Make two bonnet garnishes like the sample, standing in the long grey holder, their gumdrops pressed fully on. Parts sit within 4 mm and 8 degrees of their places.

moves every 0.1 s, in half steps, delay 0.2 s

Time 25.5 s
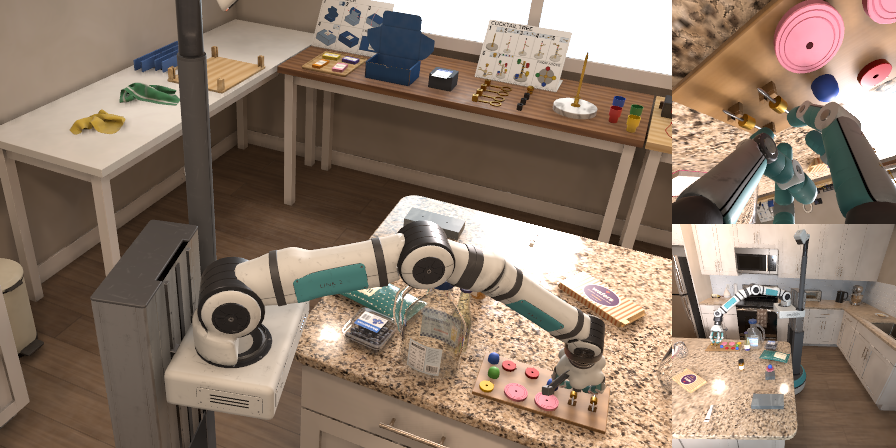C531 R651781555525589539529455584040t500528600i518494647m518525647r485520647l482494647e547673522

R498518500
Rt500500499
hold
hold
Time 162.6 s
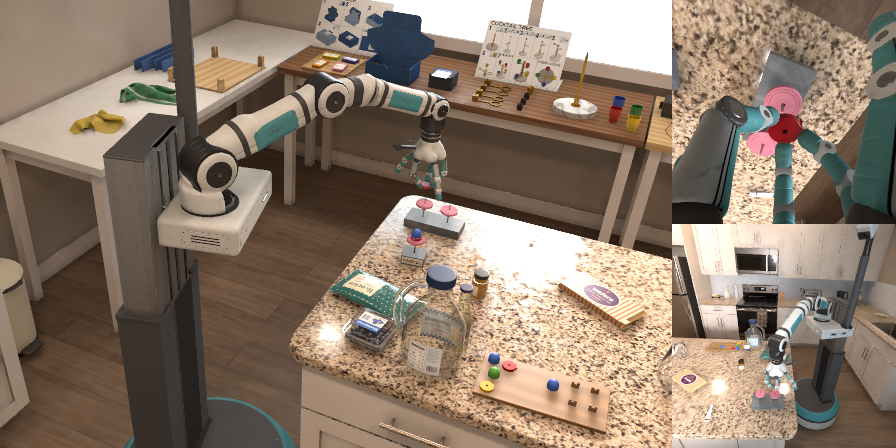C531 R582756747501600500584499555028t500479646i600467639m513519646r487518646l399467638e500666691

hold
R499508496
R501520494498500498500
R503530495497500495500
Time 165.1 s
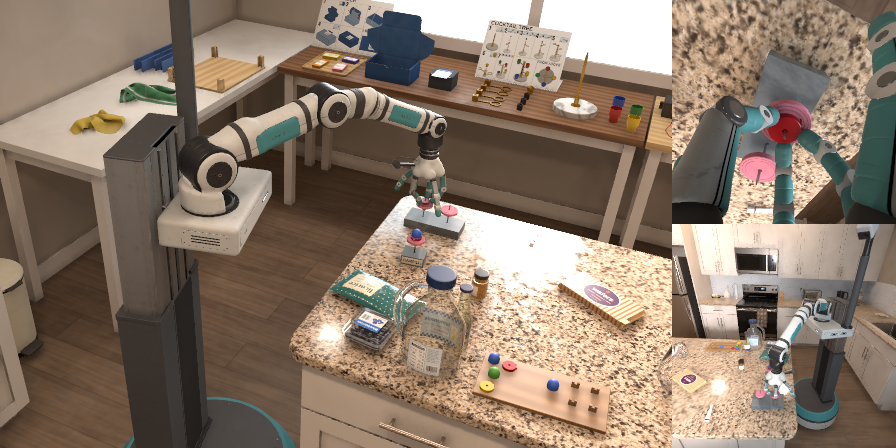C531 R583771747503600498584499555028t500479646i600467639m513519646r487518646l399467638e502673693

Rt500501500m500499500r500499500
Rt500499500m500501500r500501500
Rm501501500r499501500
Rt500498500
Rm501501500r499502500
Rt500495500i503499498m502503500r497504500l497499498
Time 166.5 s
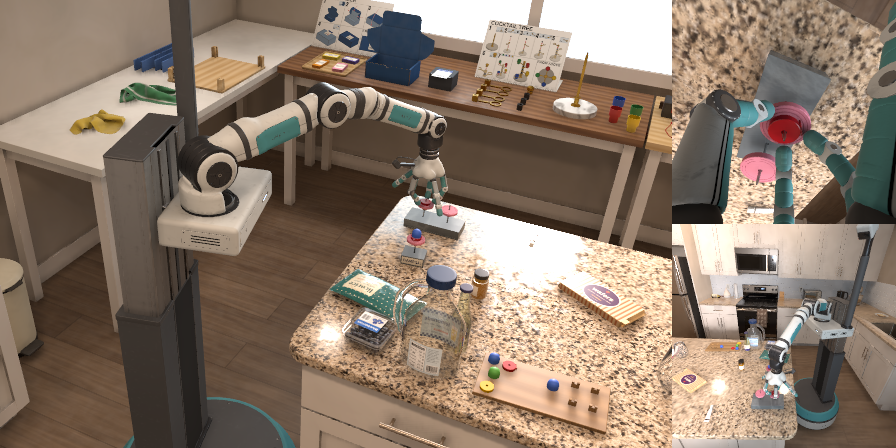C531 R583771747503600498584499555041t500472646i611464631m517523646r483523646l388464630e502673693

R512426500506492491500i501500499
R526414503508482479500
R544410505513472466500
R548412504514466460500
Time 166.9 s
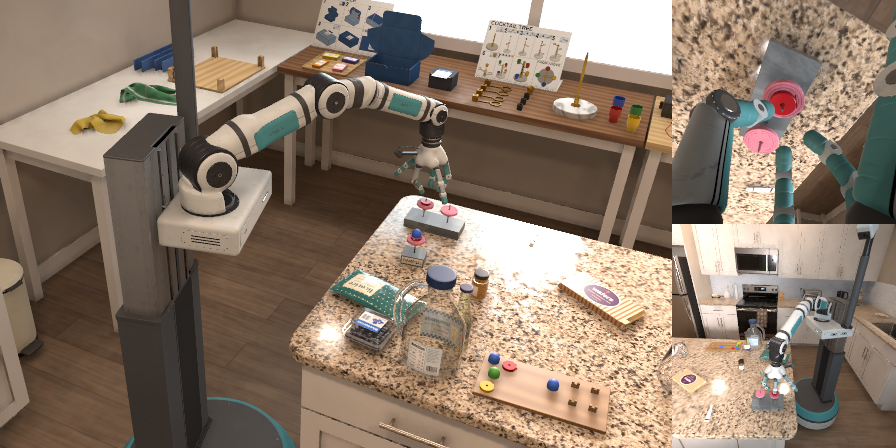C531 R586758747508600501581493558041t500472646i612463629m517523646r483523646l388463629e500666691

R541426498512464460500
R527448495510468463500
R516466493506478473500
R507480495501488484500
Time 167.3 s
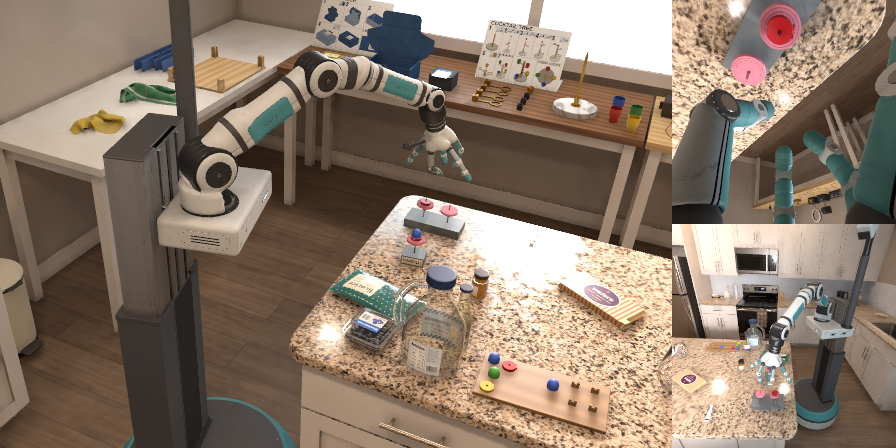C531 R596741748534593516558466574041t500472646i613463629m517523646r483523646l388463629e495650686

hold
hold
R496498497500500500500
hold
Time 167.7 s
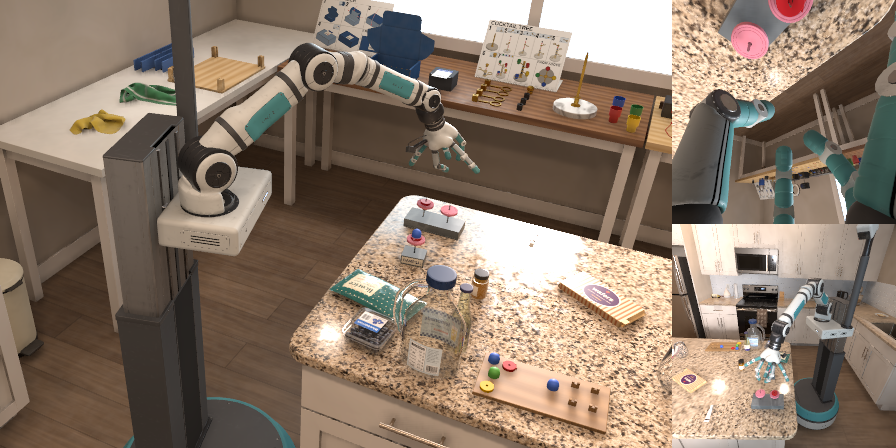C531 R598738748541589520548460578041t500472646i613463629m517523646r483523646l388463629e492645683

hold
B500498500
B498491500
B496480500
B494469500
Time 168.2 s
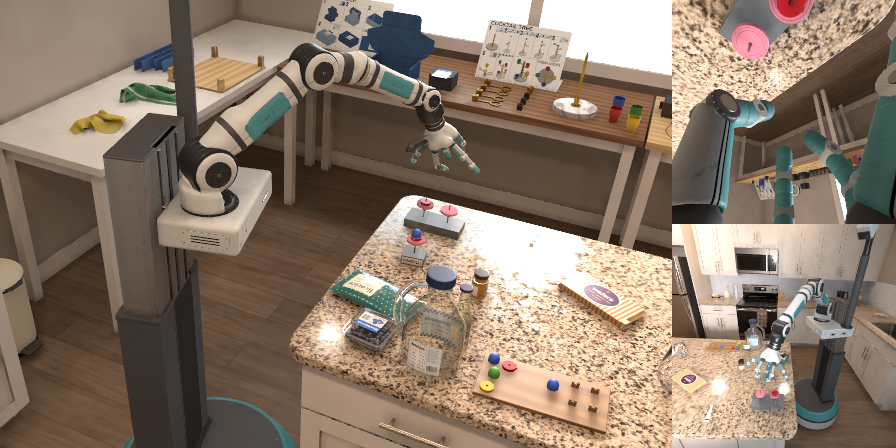C531 R598738748541589520548460578041t500472646i613463629m517523646r483523646l388463629e492644683

B492460501
B491453501
B490446501
B489441501
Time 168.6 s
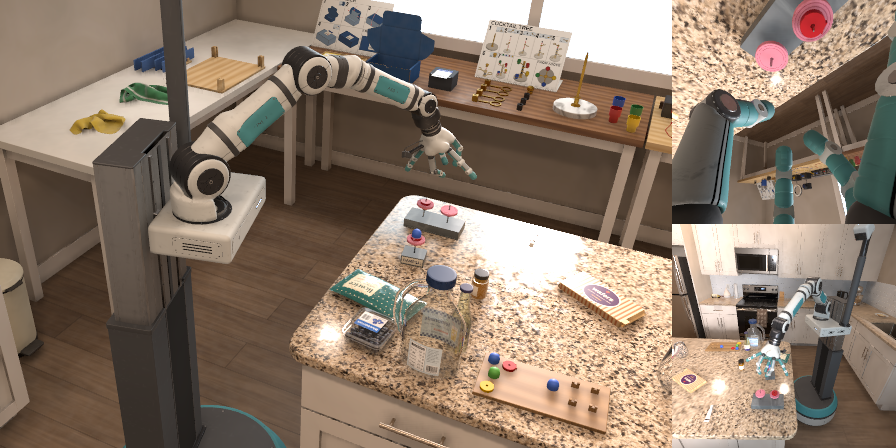C531 R594738736541589520548460578041t500472646i613463629m517523646r483523646l388463629e487644671

B488437501
B487435500
B487434500
B487435501
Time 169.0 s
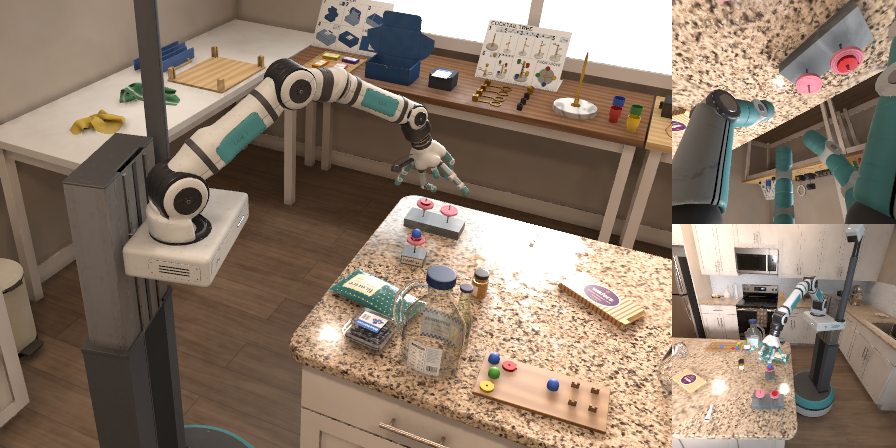C531 R584738713541589520548460578041t500472646i613463629m517523646r483523646l388463629e478644648

B488438501
B489442501
B490448501
R498498500 B491455500
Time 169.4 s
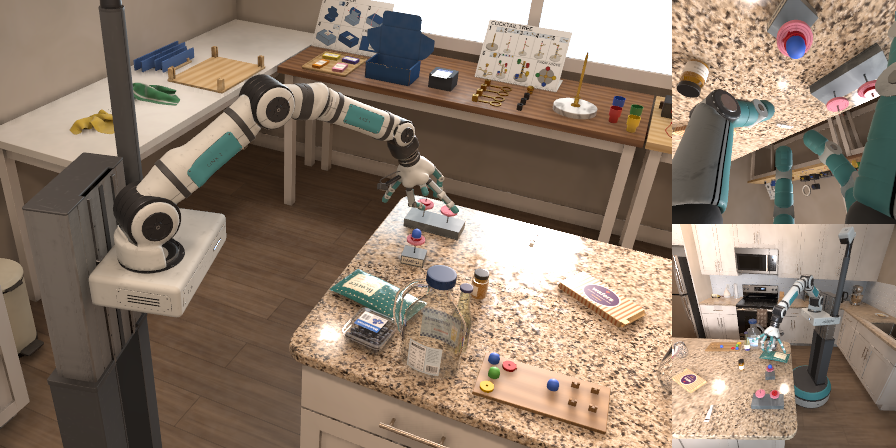C531 R573738686541589521548460578041t500472646i613463629m517523646r483523646l388463629e468645621

B493463500
B495472500
B496482501
hold
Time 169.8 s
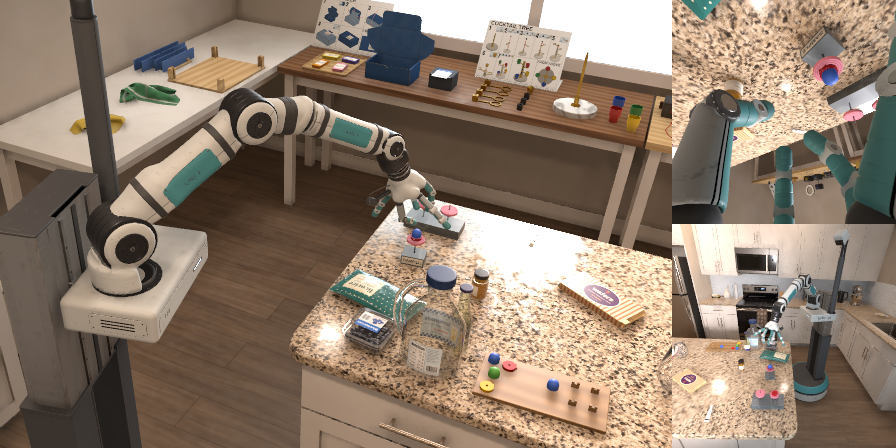C531 R565738667541589521547460578041t500472646i613463629m517523646r483523646l388463629e460645602

B503498500
B510496500
B517491500
B524487501
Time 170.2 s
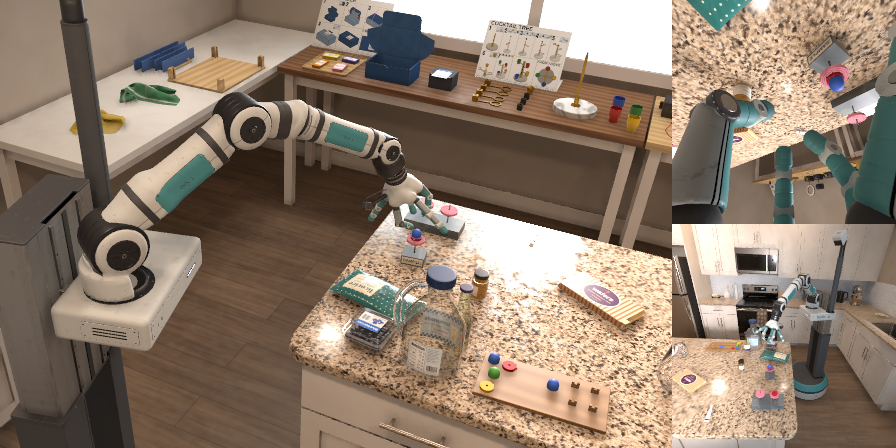C531 R564738663541589521547460578041t500472646i613463629m517523646r483523646l388463629e459645598

B530484501
B536482501
B540480501
B544478502
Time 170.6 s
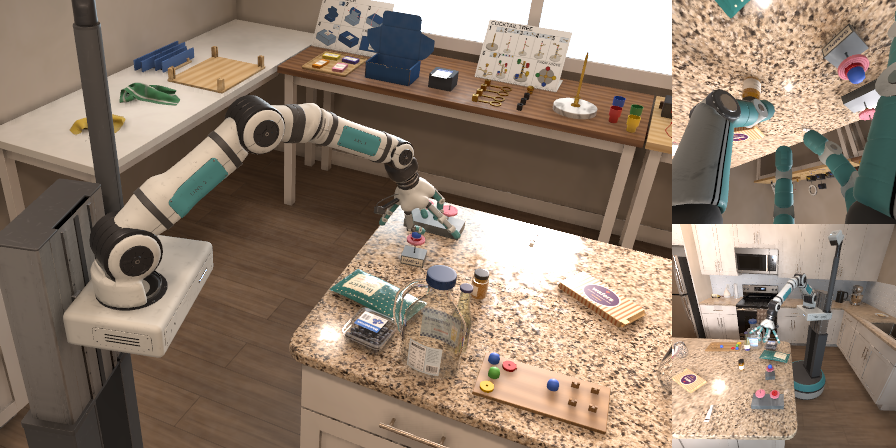C531 R572738656541589521547460578041t500472646i613463629m517523646r483523646l388463629e467644591

B547476502
B549475501
B550475501
B550475501
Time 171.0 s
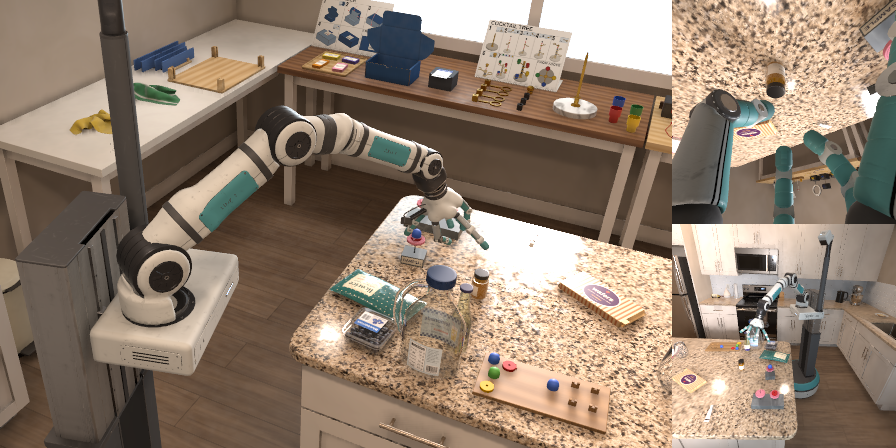C531 R589738645541589521547460579041t500472646i613463629m517523646r483523646l388463629e484645579

B548476502
B546477502
B542479501
B538481501
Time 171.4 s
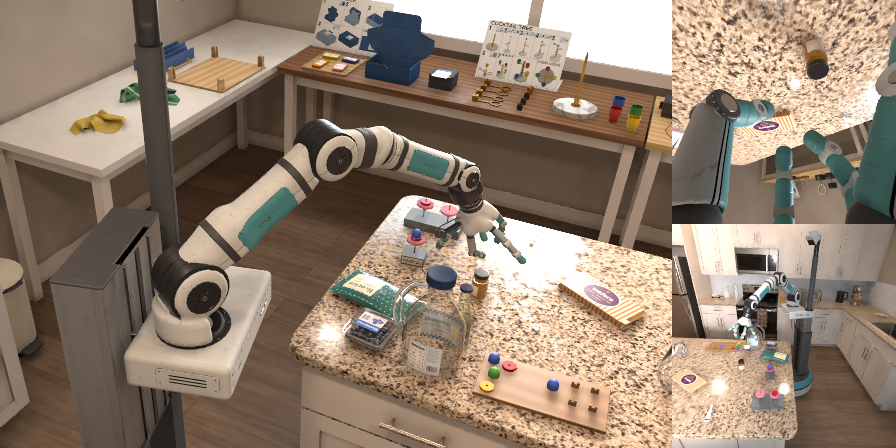C531 R608738631541589521547460579041t500472646i613463629m517523646r483523646l388463629e503645564

B532484501
B527486501
B520490500
B513493500
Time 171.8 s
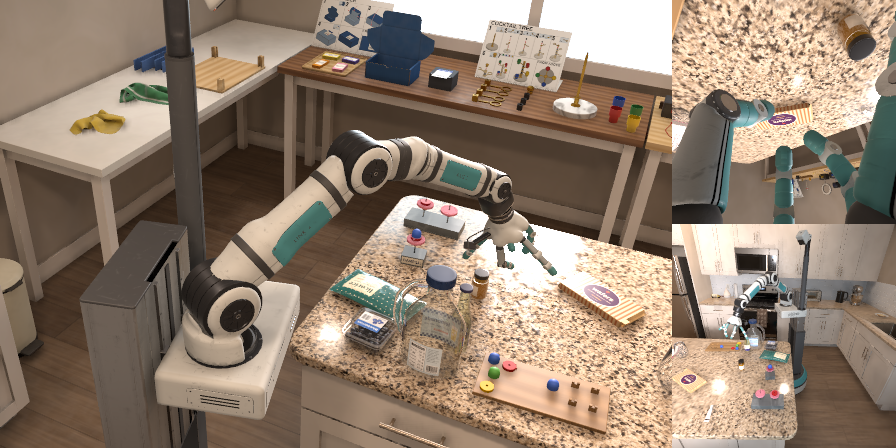C531 R623738621541589521546460579041t500472646i613463629m517523646r483523646l388463629e518644554

B506497500
hold
hold
hold
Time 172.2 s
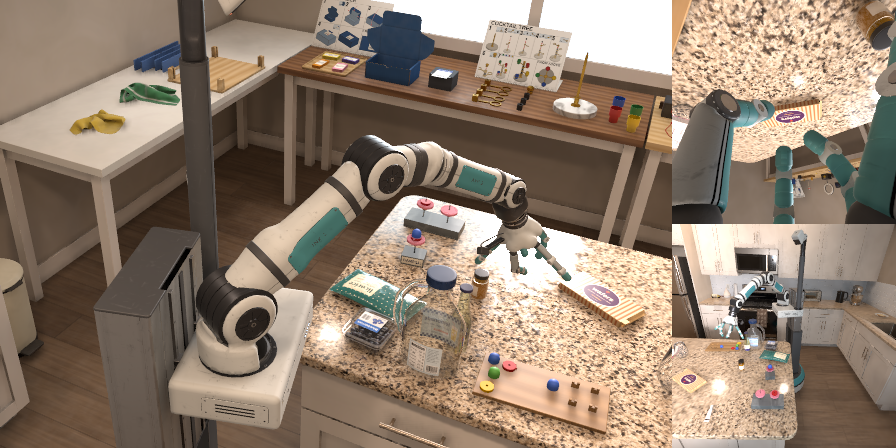C531 R629738616541589521546460579041t500472646i613463629m517523646r483523646l388463629e524644550

hold
R504502493496492499500
R509506490491482496500
R514510485485470494500
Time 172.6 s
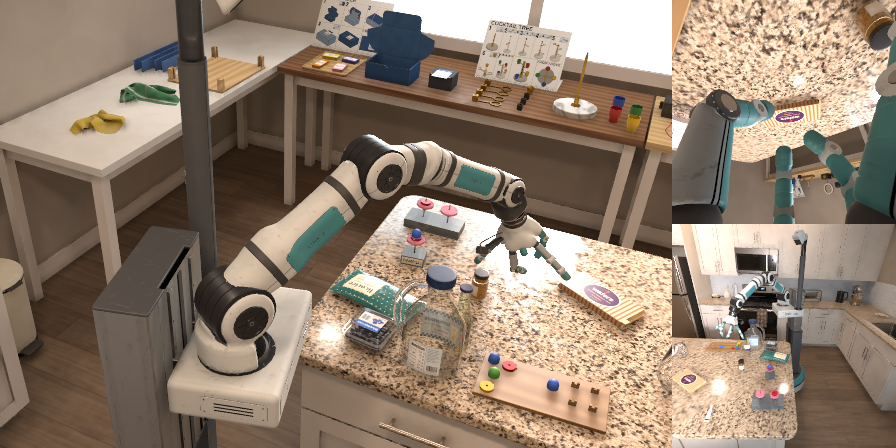C531 R628738617541589521546460579041t500472646i613463629m517523646r483523646l388463629e524644550

R517516479479460493500
R519522471475452494500
R518526467472450496500
R514528466472448498500
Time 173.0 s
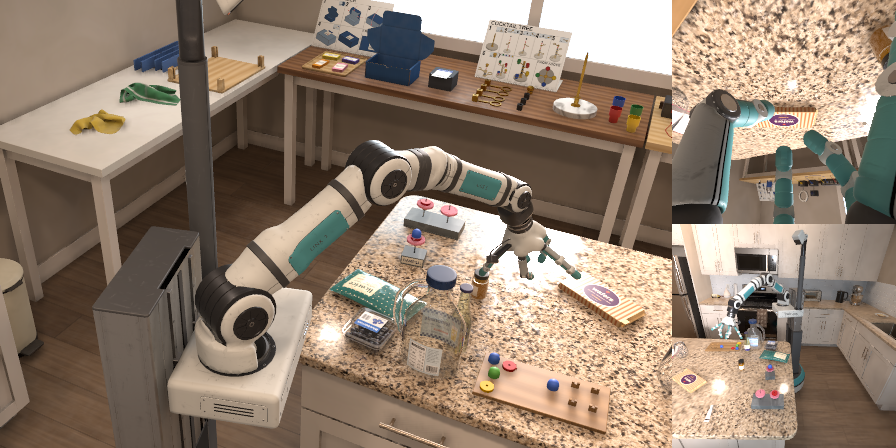C531 R632741614540590520527468591041t500472646i613463629m517523646r483523646l388463629e527647549

R506530464473448500500
R499532461475448502500
R491538457474448504500
R484540455475446509500
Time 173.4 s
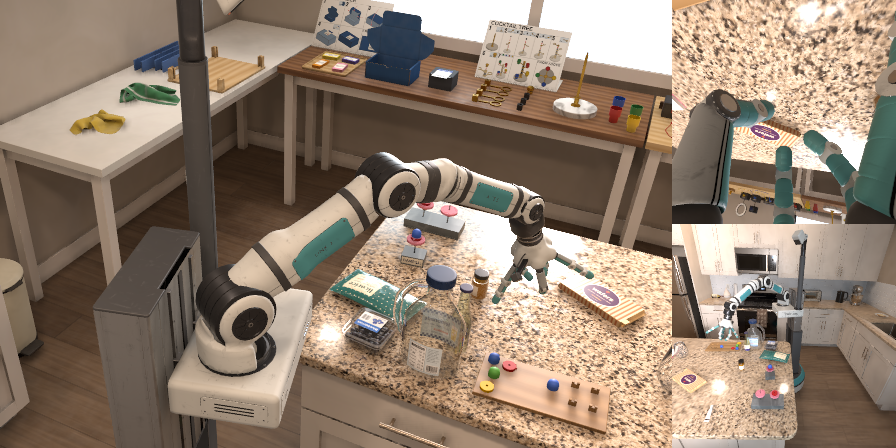C531 R635748607534593515488488599041t500472646i613463629m517523646r483523646l388463629e531653548

R476542453476448513500
R466544451480450516500
R458546451481450520500
R457552453483452521500
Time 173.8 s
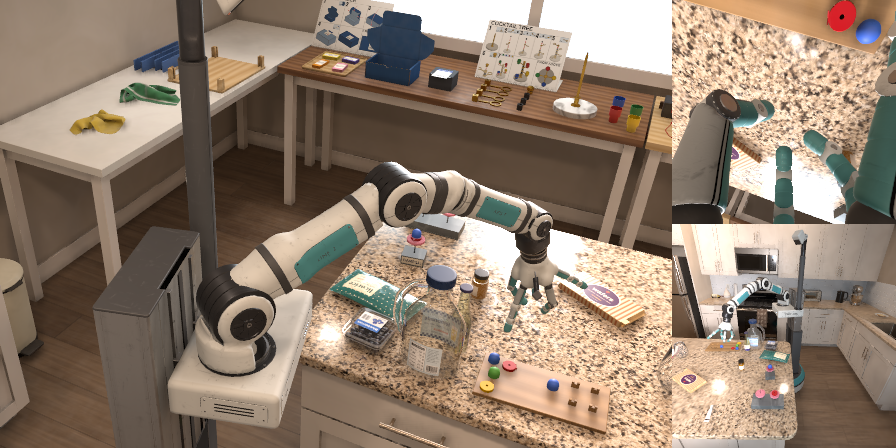C531 R632757597523597509451503587041t500472646i613463629m517523646r483523646l388463629e534657546

R462556459487456520500
R468564468492466517500
R475566476495476511500
R483554486497486505500
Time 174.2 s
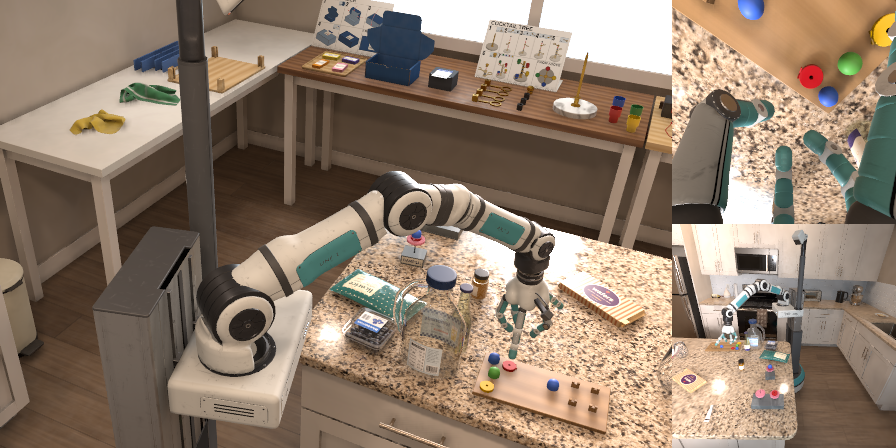C531 R624769587506600502423503564041t500472646i613463629m517523646r483523646l388463629e537661545

R491538494
R497518497500500500500
R498504498
hold
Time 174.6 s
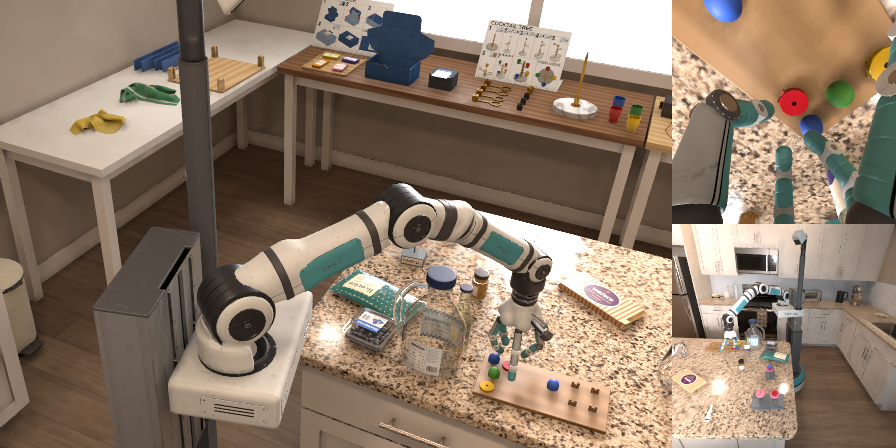C531 R620781584500600500416500554041t500472646i613463629m517523646r483523646l388463629e540667545

hold
R492500488
R489504477
R491516477
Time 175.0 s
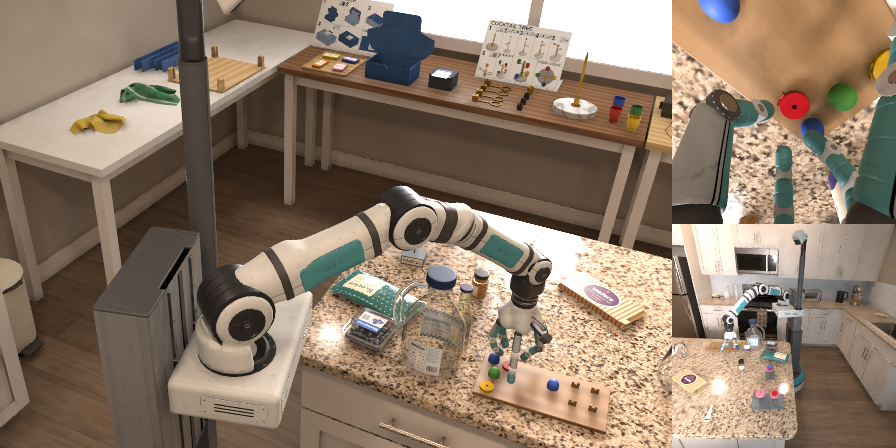C531 R620782584500600500416500554041t500472646i613463629m517523646r483523646l388463629e540668545

R493524486
R495526495
R497520497
hold
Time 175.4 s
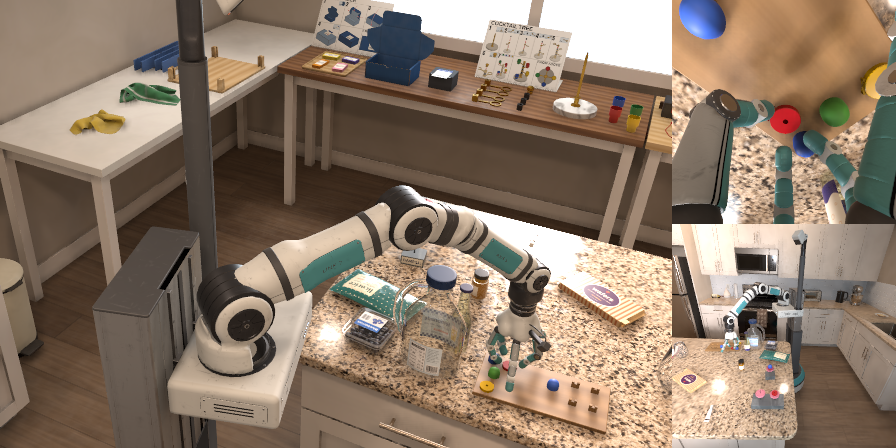C531 R619786580500600500416500554041t500472646i613463629m517523646r483523646l388463629e540668544

R498500498
hold
Rt500499501
Rt500500501m499499500r500499500
Rt500504500m497496500r503496500
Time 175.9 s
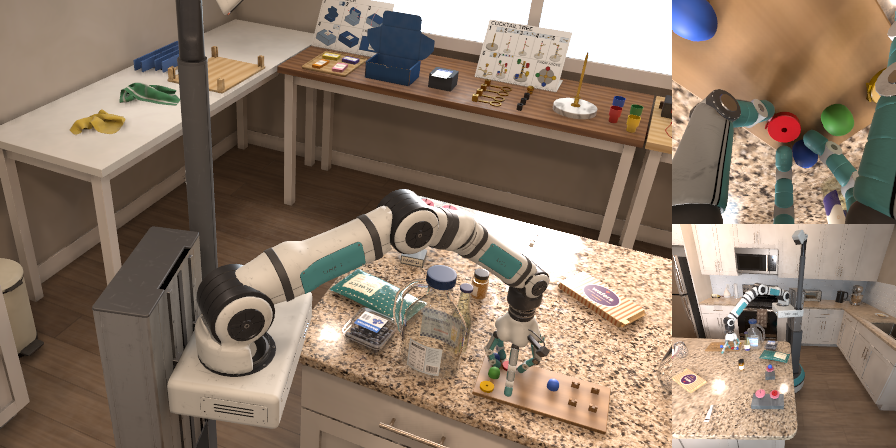C531 R619788580500600500416500554041t500471646i613463629m517523646r483523646l388463629e541669544

Rt500507500m495494500r505494500
Rt500510500m494491500r506491500
Rt500511500m493491500r507491500
Rt500501499m500499499r500499499
Rt500502498i496501504m499499498r501499498l503501503
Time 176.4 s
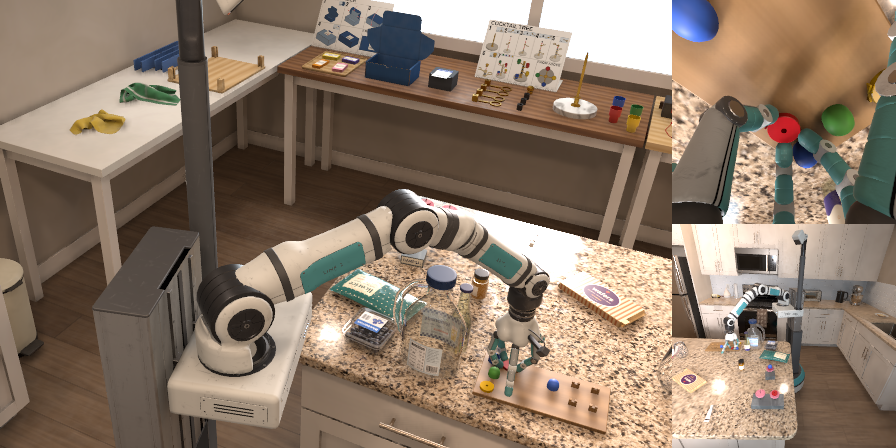C531 R619788580500600500416500554028t500478647i613463629m513518647r487518647l388463629e541669544

Rt500502497i494502505l506502505
Ri494502505
Rt500502499i495502504l506502505
Ri494502504l506502505
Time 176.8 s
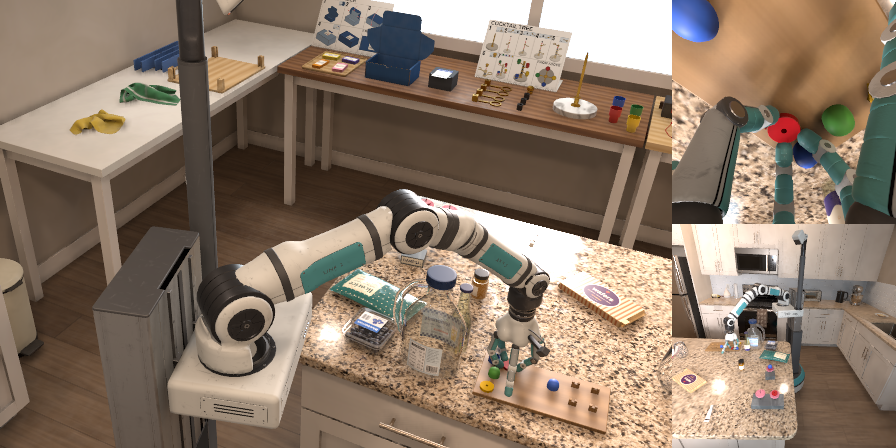C531 R619788580500600500416500554028t500479646i609465633m513518646r487518646l391464633e541670544

R496498499
R496482499
R498462500i498501502l501501501
R500442500
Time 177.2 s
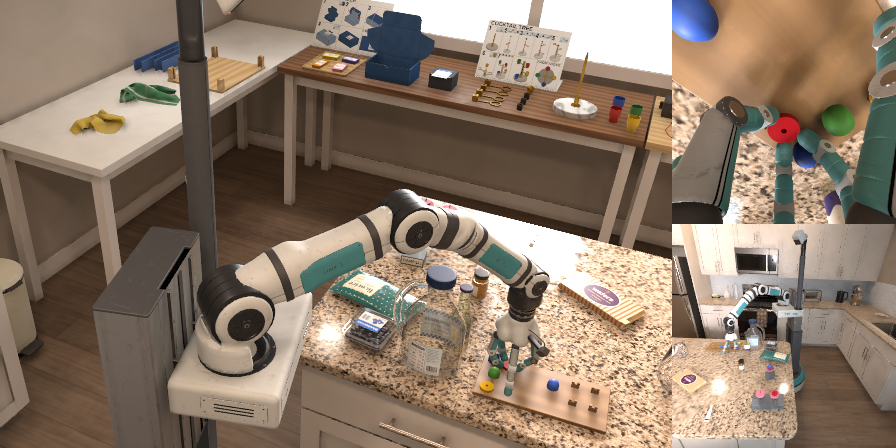C531 R619788580500600500416500554028t500478646i603467637m513518646r487518646l397466638e541669544

R500430500500500498500
R507416504503500495500
R515406507505500489500
R521396509506502485500
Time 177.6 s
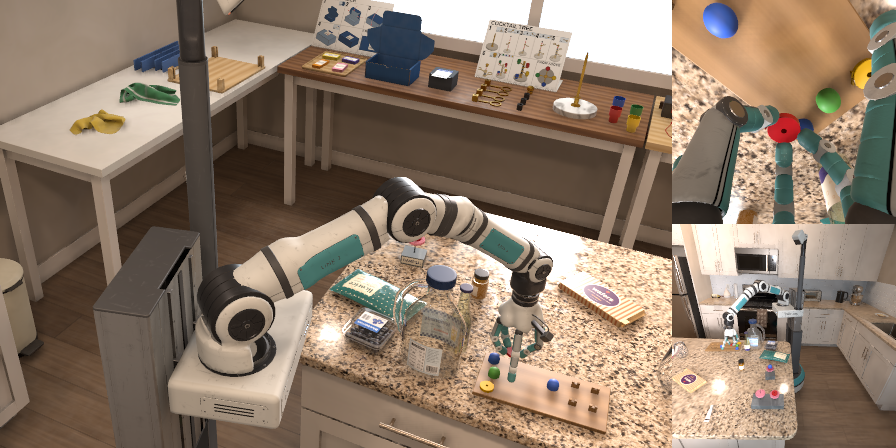C531 R620776581501600501416501554028t500478646i602467638m513518646r487518646l398467638e539662543

R524390512508502483500
R522388511508502481500
R518388510508502481500
R511384507508502481500
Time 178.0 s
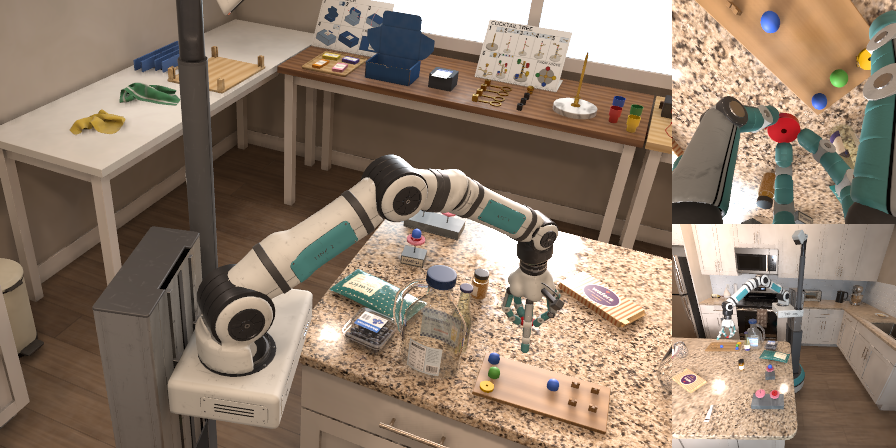C531 R625753583513599506417508555028t500478646i601467638m513518646r487518646l398467638e533650541

R505384503509502479500
R498384502509502479500
R490386498508502481500
R485394494508502483500
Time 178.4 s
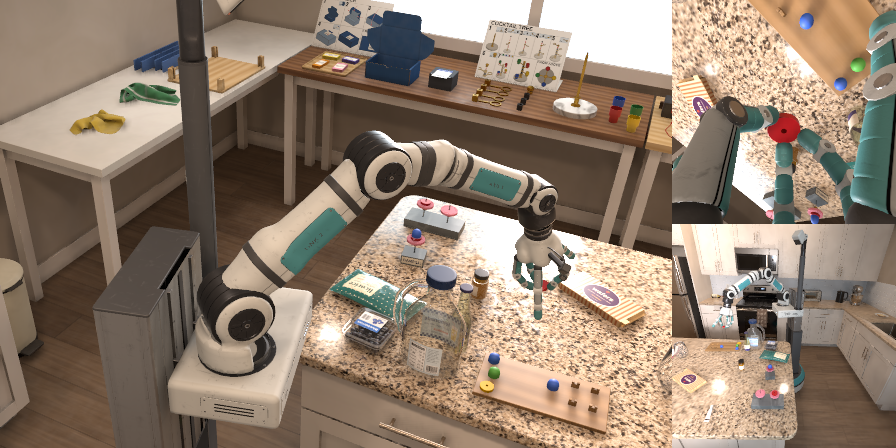C531 R628728585528595512420516557028t500478646i601467638m513518646r487518646l398467638e524637537

R483408494508502483500
R483432494505500487500
R487454495504500493500
R493476496
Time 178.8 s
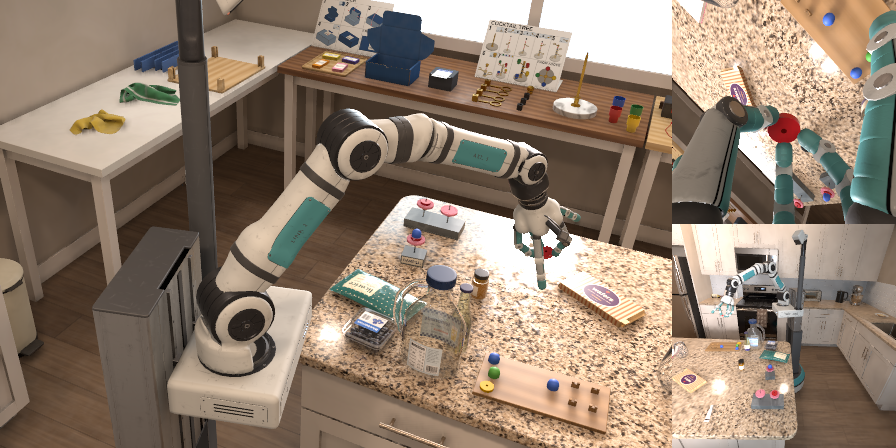C531 R625706585541590517423524559028t500478646i601467638m513518646r487518646l398467638e511623531

hold
hold
hold
hold
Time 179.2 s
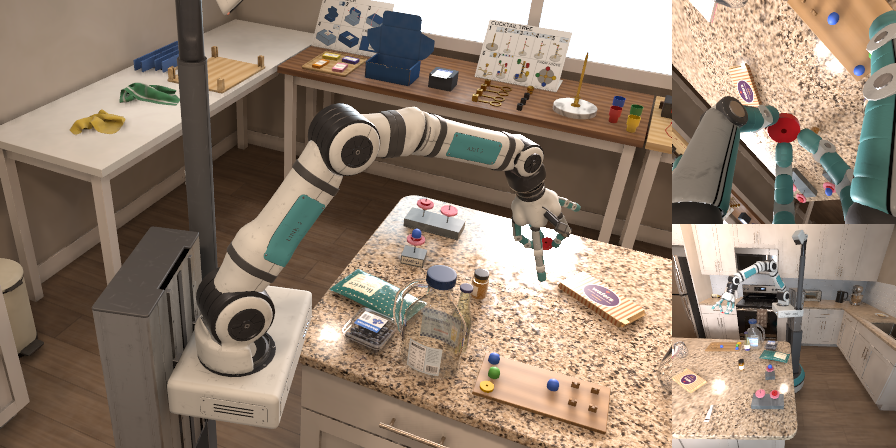C531 R625703585542589518423524560028t500478646i601467638m513518646r487518646l398467638e509622530

B497501500
B490503500
B481506500
B470510499
B461513499
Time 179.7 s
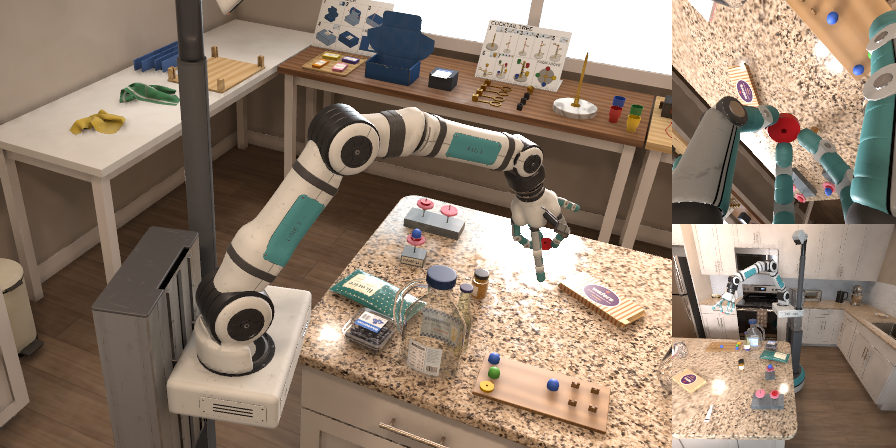C531 R624703585541589518423524560028t500478646i601467638m513518646r487518646l398467638e507622531

B453515499
R496496499500500498500 B447517499
R499498496 B442519499
B439520499
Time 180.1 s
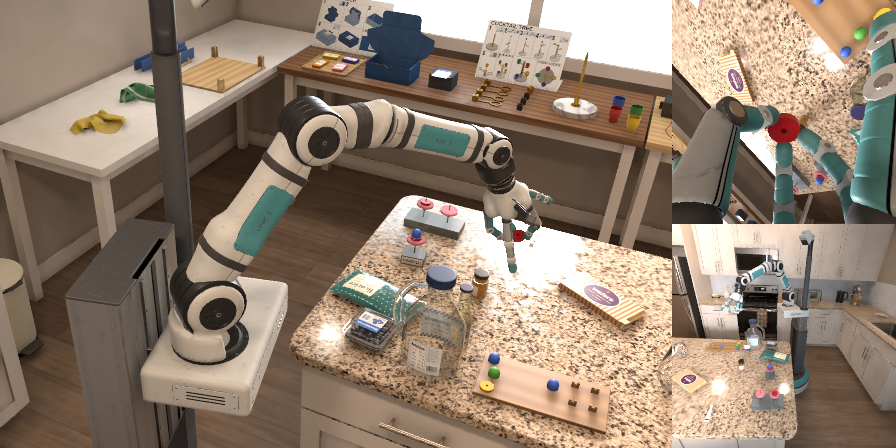C531 R608703593542589518423524560028t500478646i601467638m513518646r487518646l398467638e492621539

B437521499
B437521499
B439520499
B444518499
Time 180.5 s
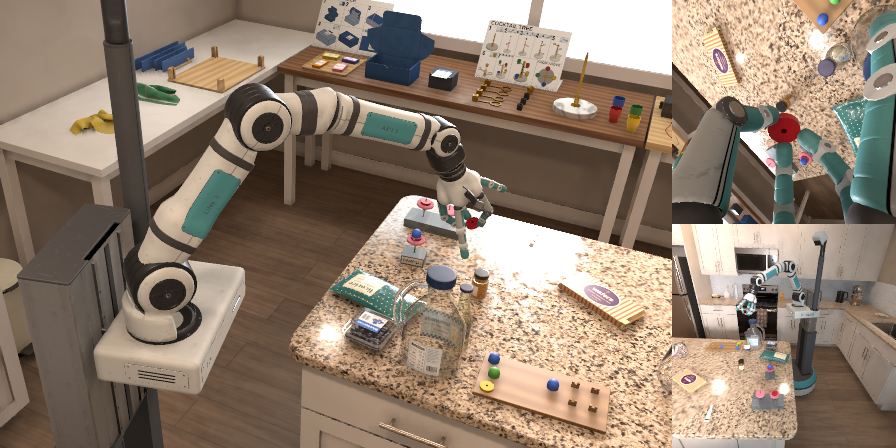C531 R584703605542589518424524560028t500478646i601467638m513518646r487518646l398467638e468622551

B449516499
B456514499
B463512499
B472509500
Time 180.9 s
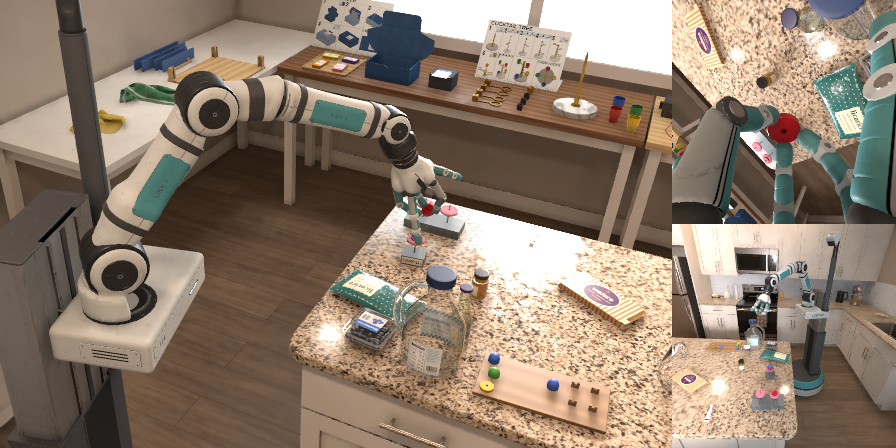C531 R561703617542589517424524560028t500478646i601467638m513518646r487518646l398467638e445622563

B482506500
hold
B500504500
B504510500
